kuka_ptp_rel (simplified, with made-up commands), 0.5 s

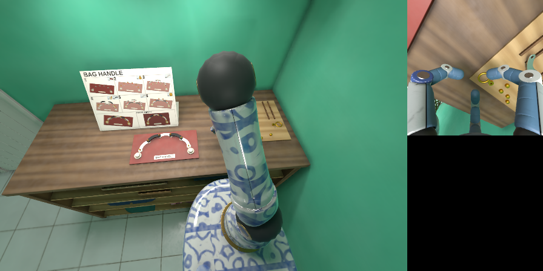R joints -33 29 -39 118 25 38 55, 468 -7 67, 4 -4 -100, 22 -97 5, 45, tips 0 -31 133, 27 15 133, -26 15 133. Torso joints 518. Base. Head -6 56. Camera 11 144 711, 56 -6 -82, -10 -99 0

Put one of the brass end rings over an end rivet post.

PTP_REL {A1 8.23, A2 3.68, A3 0.81, A4 -0.85, A5 5.65, A6 1.41, A7 -0.37}
GRIP(44.8)
